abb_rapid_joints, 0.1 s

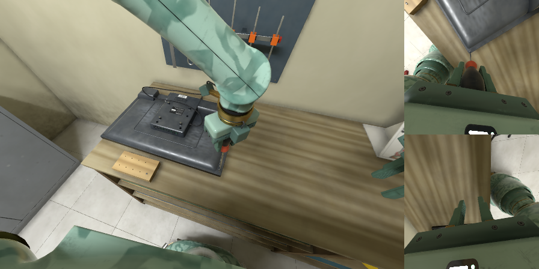R joints 100 81 -73 136 -123 125 102, 355 -328 968, -1 1 -100, -100 0 1, 30. L joints 143 0 -127 109 139 -59 138, 416 -2 924, 5 2 -100, 62 -79 2, 35. Torso joints 237. Base. Head 11 53. Camera 183 15 1262, 59 12 -80, 20 -98 0
T_ROB_R: MoveAbsJ [100.1,81.4,-73.3,136.0,-122.8,124.5,101.9], vmax, fine, tool0;
T_ROB_R: g_MoveTo 29.8;
T_ROB_L: MoveAbsJ [143.0,0.2,-126.9,109.4,138.9,-58.9,137.7], vmax, fine, tool0;
T_ROB_L: g_MoveTo 34.6;
Set_torso [236.8];
Set_base [0.0,0.0,0.0];
Set_head [11.5,52.8];

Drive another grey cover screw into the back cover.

T_ROB_L: MoveAbsJ [142.9,-0.3,-127.3,109.5,138.0,-58.2,138.2], vmax, fine, tool0;
T_ROB_L: g_MoveTo 0.0;
Set_base [0.1,-0.2,0.0];
